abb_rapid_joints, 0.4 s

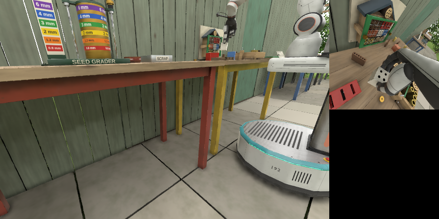R joints 8 10 100 -55 63 65, 642 -175 967, 7 3 -100, 36 -93 0, 52, tips 22 29 177, 34 103 178, 9 103 178, -15 61 80, -31 60 72. Torso joints 399. Base. Camera -35 1263 807, 69 -64 -33, -68 -73 -2
MoveAbsJ [7.5,10.2,99.9,-55.3,62.9,64.8], vmax, fine, tool0;
g_MoveTo 52.4;
Set_thumb [21.7,29.5,176.6];
Set_index [33.7,103.2,178.0];
Set_middle [9.4,103.2,178.0];
Set_ring [-14.8,61.0,79.5];
Set_little [-31.3,59.8,72.2];
Set_torso [399.2];
Set_base [0.0,0.0,0.0];

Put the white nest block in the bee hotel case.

MoveAbsJ [16.4,5.7,105.4,-55.7,62.3,66.2], vmax, fine, tool0;
g_MoveTo 37.5;
Set_thumb [23.6,60.0,169.4];
Set_index [32.6,88.6,175.1];
Set_middle [8.8,88.5,173.8];
Set_ring [-15.1,61.5,79.2];
Set_little [-30.7,59.7,72.2];
